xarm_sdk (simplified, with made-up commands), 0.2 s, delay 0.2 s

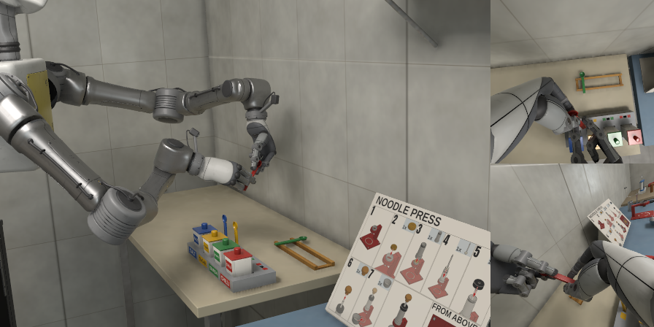R 671 -16 202, 65 54 -53, 64 -77 0, 4, tips 16 35 134, 18 62 136, 7 49 67, -11 47 60. L 697 13 230, -42 -65 -63, -51 -40 76, 0, tips 17 -42 134, 18 -59 136, 7 -47 73, -11 -44 64. Base. Camera 543 -1687 612, 7 98 -21, 99 -8 -6
right.set_servo_cartesian([671.2, -15.8, 202.2, -179.8, -57.7, 39.5])
right.set_gripper_position(32)
right.move_thumb(16.0, 35.4, 134.4)
right.move_index(17.7, 62.0, 135.9)
right.move_middle(7.2, 49.0, 67.4)
right.move_ring(-10.7, 46.8, 60.2)
left.set_servo_cartesian([696.7, 13.1, 229.9, 129.5, -9.7, -40.8])
left.set_gripper_position(0)
left.move_thumb(17.0, -41.5, 134.3)
left.move_index(17.5, -58.6, 135.5)
left.move_middle(7.1, -46.9, 73.1)
left.move_ring(-11.0, -44.2, 64.3)
base.move(0.0, 0.0, 0.0)

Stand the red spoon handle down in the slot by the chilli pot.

right.set_servo_cartesian([631.1, -66.5, 202.4, -179.9, -56.6, 40.7])
right.set_gripper_position(144)
right.move_thumb(14.9, 25.6, 134.3)
right.move_index(16.6, 73.9, 135.3)
right.move_middle(7.2, 48.5, 72.5)
right.move_ring(-10.7, 44.3, 66.2)
left.set_servo_cartesian([701.4, -20.3, 221.9, 137.8, -11.3, -45.2])
left.set_gripper_position(3)
left.move_thumb(18.0, -53.1, 130.3)
left.move_index(19.5, -46.8, 130.6)
left.move_middle(7.1, -47.5, 68.2)
left.move_ring(-11.0, -45.7, 60.4)
base.move(0.1, -0.1, 0.0)
